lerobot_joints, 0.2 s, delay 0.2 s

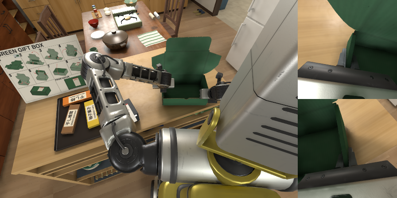R joints 84 37 -104 124 42 -78 94, 438 -99 33, 56 2 -83, 4 -100 0, 9. L joints 104 33 -125 112 54 -58 98, 496 138 32, 53 2 -85, 5 -100 1, 10. Torso joints 396. Base. Camera -43 149 662, 58 8 -81, 7 -100 -5
{"right_j1.pos": 84.5, "right_j2.pos": 36.5, "right_j3.pos": -104.3, "right_j4.pos": 123.6, "right_j5.pos": 41.6, "right_j6.pos": -78.4, "right_j7.pos": 94.1, "right_grip.pos": 8, "left_j1.pos": 104.0, "left_j2.pos": 33.1, "left_j3.pos": -125.3, "left_j4.pos": 112.2, "left_j5.pos": 53.7, "left_j6.pos": -58.5, "left_j7.pos": 97.5, "left_grip.pos": 9, "t1.pos": 395.6, "forward.pos": 0.0, "left.pos": 0.0, "turn_left.pos": 0.0}

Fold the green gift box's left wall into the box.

{"right_j1.pos": 84.4, "right_j2.pos": 36.9, "right_j3.pos": -104.6, "right_j4.pos": 124.2, "right_j5.pos": 40.0, "right_j6.pos": -77.9, "right_j7.pos": 94.1, "right_grip.pos": 4, "left_j1.pos": 102.1, "left_j2.pos": 32.5, "left_j3.pos": -126.1, "left_j4.pos": 111.3, "left_j5.pos": 51.7, "left_j6.pos": -58.4, "left_j7.pos": 99.0, "left_grip.pos": 7, "t1.pos": 394.2, "forward.pos": 0.0, "left.pos": 0.0, "turn_left.pos": 0.0}
